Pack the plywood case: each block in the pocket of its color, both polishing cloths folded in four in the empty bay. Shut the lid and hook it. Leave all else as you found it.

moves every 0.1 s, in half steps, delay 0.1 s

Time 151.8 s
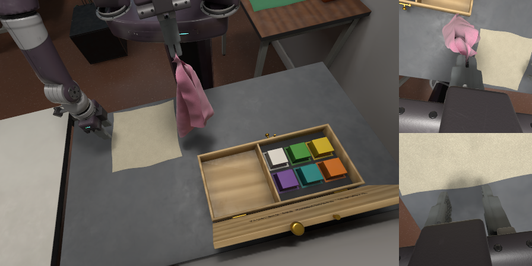C562 R399656336500600500519500402044e404536368 L481576337507595471402501479002e505496412

hold
hold
hold
hold
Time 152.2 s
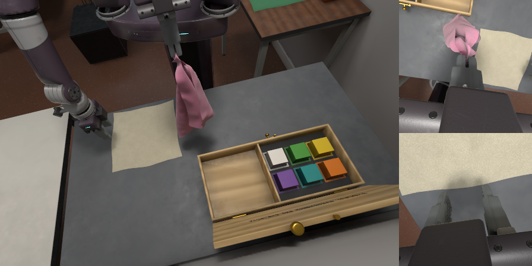C562 R399656336500600500519500402044e404536368 L481576337507595471402501479002e505496412

hold
hold
hold
hold
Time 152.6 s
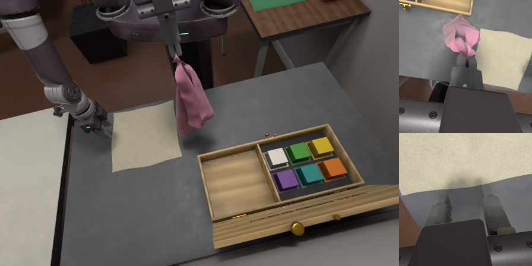C562 R399656336500600500519500402044e404536368 L481576337507595471402501479002e505496412

hold
hold
hold
hold
hold
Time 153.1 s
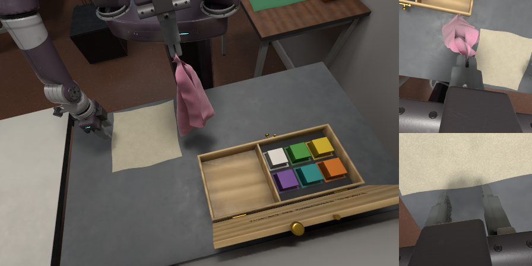C562 R399656336500600500519500402044e404536368 L481576337507595471402501479002e505496412

hold
hold
hold
hold
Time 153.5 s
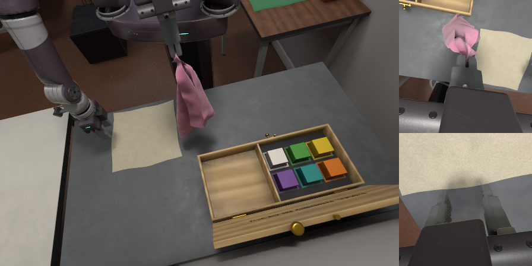C562 R399656336500600500519500402044e404536368 L481576337507595471402501479002e505496412

hold
R514494500499504494500 Le502512504
R531488497498506489500
R548478494498510482500
R563470493498514474497
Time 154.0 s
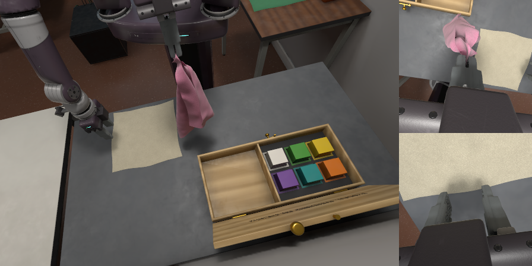C562 R403654335506600499516498401044e406535369 L481575337507595471402500479002e505497413

R573468490498516472500
R576468489497516469500
R577466490497516469500
R577464490497516469500
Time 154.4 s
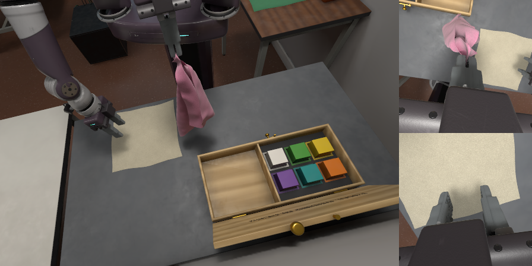C562 R419648332526597495503495400041e409532372 L481576337507595471402500479002e505497413

R577464490496516468500
R576462489496516468497
R576462489497516469500
R576462489497516469500
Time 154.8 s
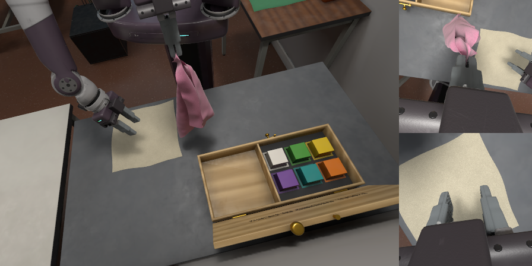C562 R436640329546588488489493401038e412531375 L481576337507595471402501479002e505497412

R576462489497516466500
R574462488496516468500
R574462488497516469500
R573462490497516469497
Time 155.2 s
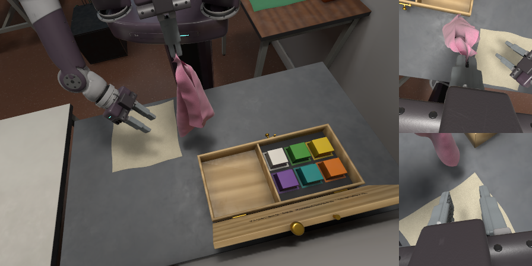C562 R452632326562575480475494403038e416531377 L481576337507595471402501479002e505497412

R570462490496516471500
R565464491495516472500
R551472494497512476500
R535480495499508484500
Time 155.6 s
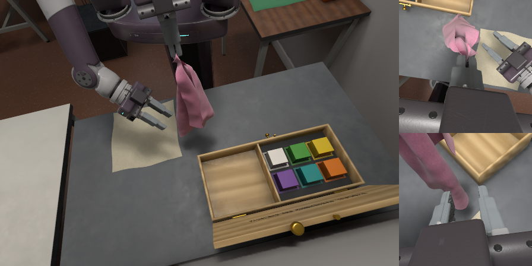C562 R467625324574561470463499407035e420532380 L481576337507595471402500479002e505497412

R518488498498504492500
hold
hold
hold
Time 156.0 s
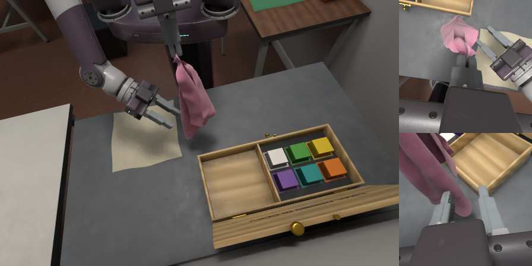C562 R471623323576556468461500408035e421532380 L481576337507595471402500479002e505497412

hold
hold
hold
hold
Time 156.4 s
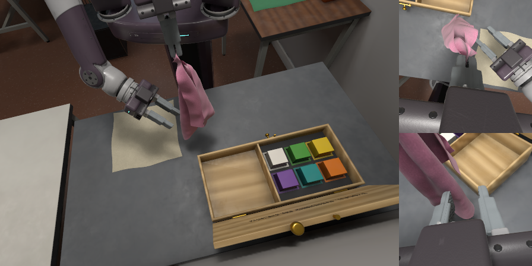C562 R471623323576556468461500408035e421532380 L481576337507595471402500479002e505497412

hold
hold
hold
hold
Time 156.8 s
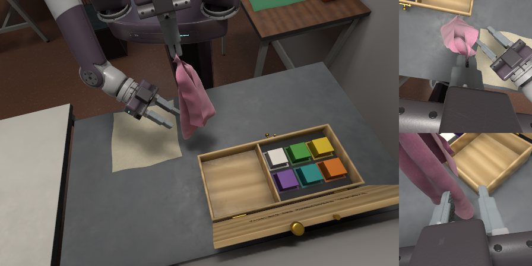C562 R471623323576556468461500408035e421532380 L481576337507595471402500479002e505497412

hold
hold
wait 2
Re500494490 Le500502500
Re502488480 Le500504500
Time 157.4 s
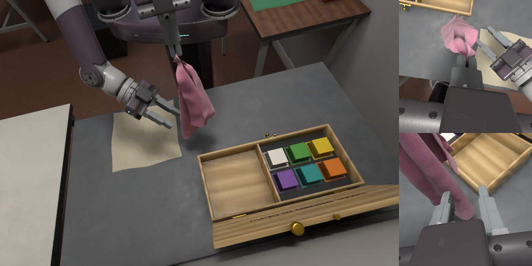C562 R471623323576556468461500408035e421532379 L481576337507595471402500479002e505497412

Re503486475 Le500504500
Re503486475 Le500504500
Re503488475 Le500504500
hold
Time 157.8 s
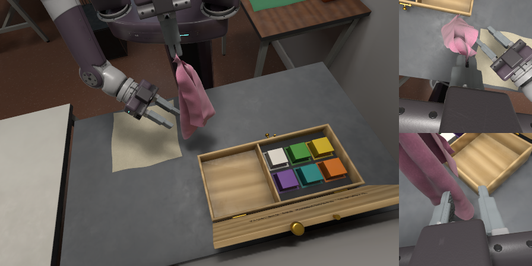C562 R471623323576556468461500408035e422529374 L481576337507595471402501479002e505498413

hold
R501498503500500500493
R503498499499494502500
R503502495498486506500
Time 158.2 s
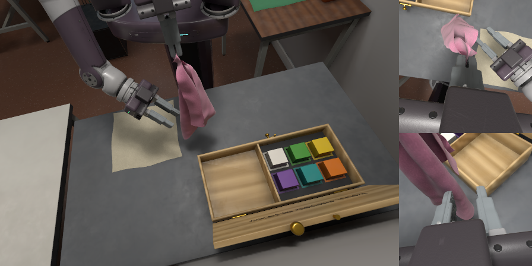C562 R471623323576556468462500408028e422529373 L481575337507595471402500479002e505498413

R503504495500482507500
R506502495501480506500
R506502495502476504500
R506502495501474506500
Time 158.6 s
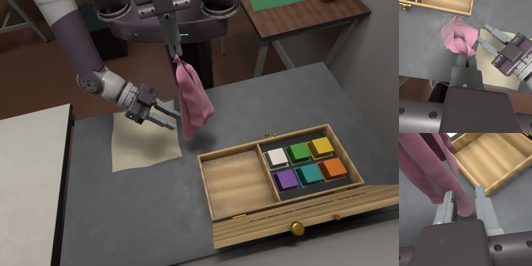C562 R472624321577560480476499403028e422531369 L481576337507595471402500479002e505498413

R506502495499474504500
R507502493499474504500
R505502493502476504500
R505502493502480504500
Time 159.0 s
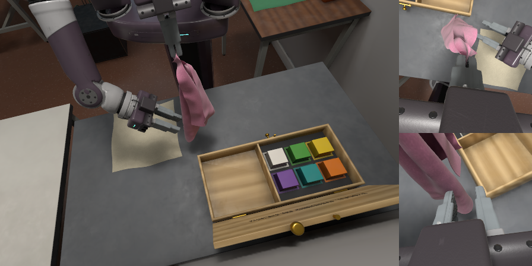C562 R473625320577563496496499400028e423535365 L481575337507595471402500479002e505498413

R506500492499484504500
R506502499497488505500
R501502506498492503500
hold
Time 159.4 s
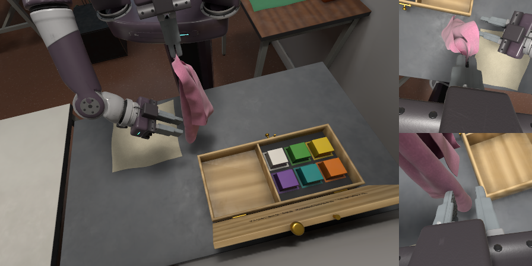C562 R474626318575566505507499400028e424537363 L481576337507595471402500479002e505498413

hold
R501500503
hold
hold
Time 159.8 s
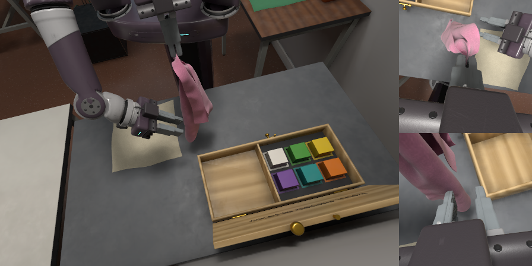C562 R474626319575566505508499400028e424537363 L481575337507595471402500479002e505498413

hold
hold
hold
hold
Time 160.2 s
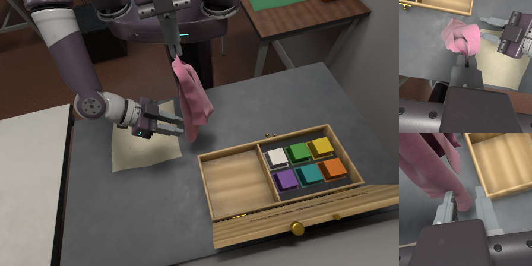C562 R474626319575566505508499400028e424537363 L481575337507595471402500479002e505498413

hold
hold
hold
hold
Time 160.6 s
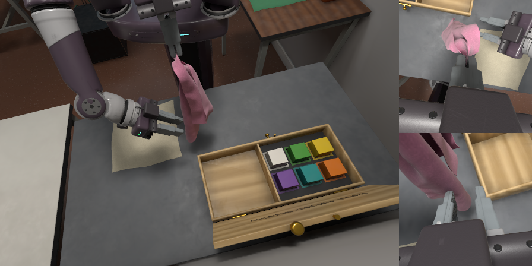C562 R474626319575566505508499400028e424537363 L481576337507595471402500479002e505498413

hold
hold
hold
hold
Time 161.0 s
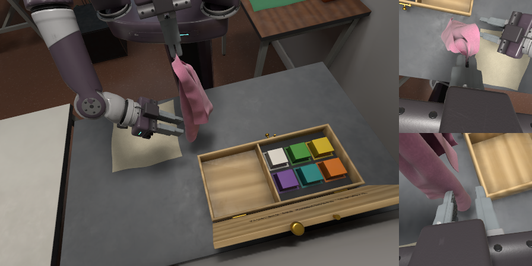C562 R474626319575566505508499400028e424537363 L481575337507595471402500479002e505498413

hold
hold
hold
hold
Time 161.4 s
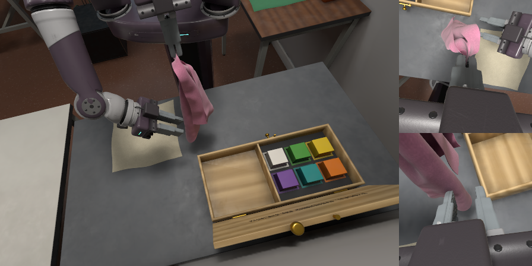C562 R474626319575566505508499400028e424537363 L481575337507595471402500479002e505498413

hold
B500500501
B498497509
B495493525
B491489541
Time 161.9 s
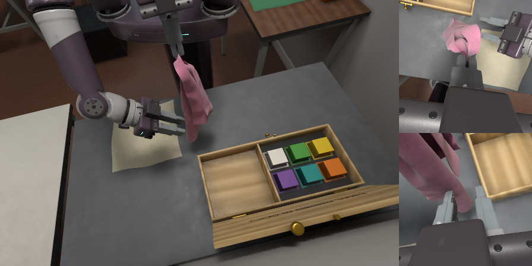C562 R478626320575566508511499401028e426537363 L484576338508596471403500476002e505498416

B489485554
B487483561
B487483563
B488484560
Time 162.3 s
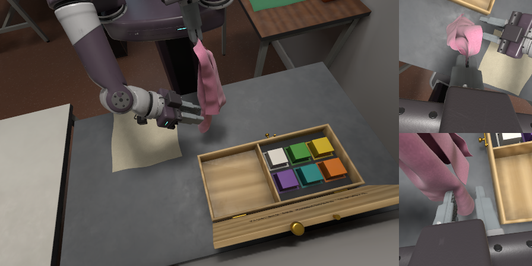C562 R492626331572566521529499404028e433537364 L495575350513595473409500459002e502498430

B490486551
B492489538
B495494521
hold
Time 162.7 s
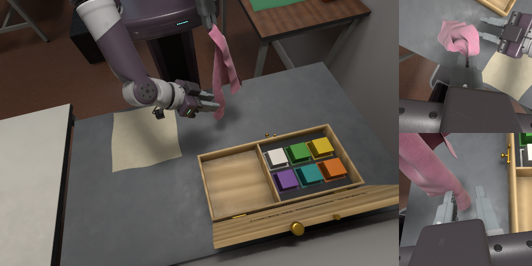C562 R500626339569566529540499408028e438537365 L501575358516595475414500448002e499498438

hold
hold
B500500500
hold
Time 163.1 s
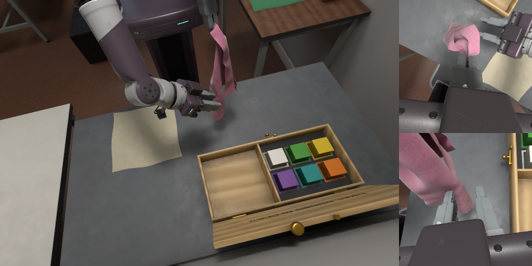C562 R500626339569566529540499408028e438537365 L501576358516595475414500448002e499498438

hold
hold
hold
hold
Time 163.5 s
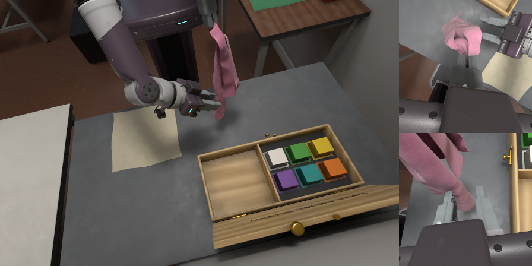C562 R500626339569566529540499408028e438537365 L501575358516595475414500448002e499498438

hold
hold
hold
hold
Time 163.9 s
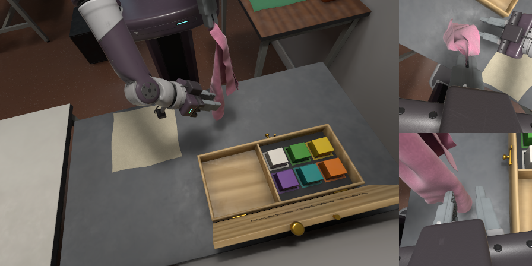C562 R500626339569566529540499408028e438537365 L501575358516595475414500448002e499498438

hold
hold
hold
hold
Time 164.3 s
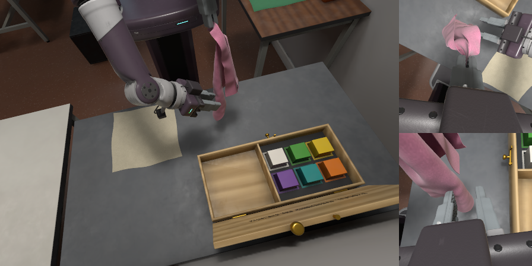C562 R500626339569566529540499408028e438537365 L501576358516595475414500448002e499498438

hold
hold
hold
hold
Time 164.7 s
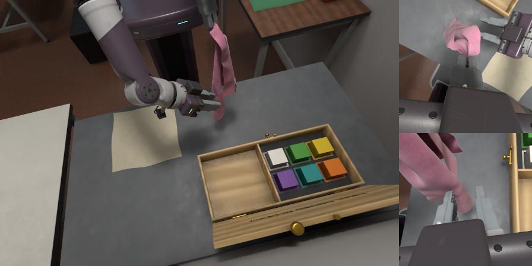C562 R500626339569566529540499408028e438537365 L501575358516595475414500448002e499498438

hold
hold
hold
hold
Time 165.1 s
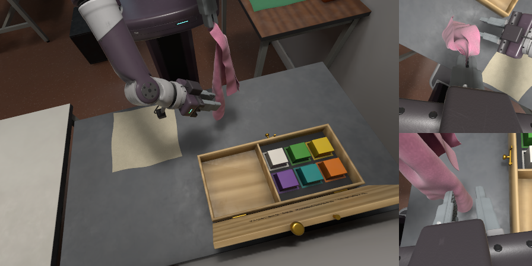C562 R500626339569566529540499408028e438537365 L501575358516595475414500448002e499498438

hold
hold
hold
hold
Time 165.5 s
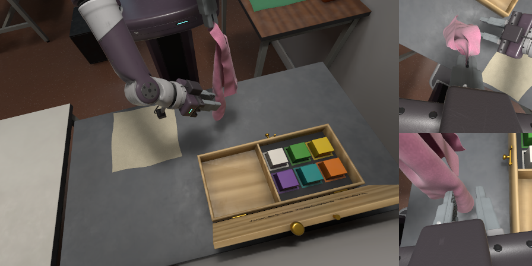C562 R500626339569566529540499408028e438537365 L501575358516595475414500448002e499498438

hold
hold
hold
hold
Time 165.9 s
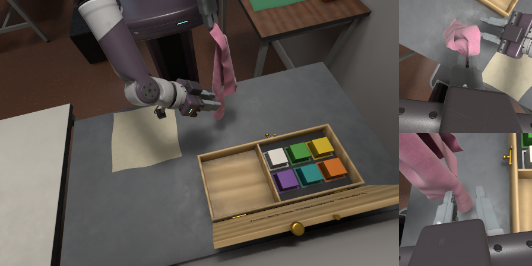C562 R500626339569566529540499408028e438537365 L501575358516595475414500448002e499498438

hold
hold
hold
R488504496498504506500 L499506502500506500500
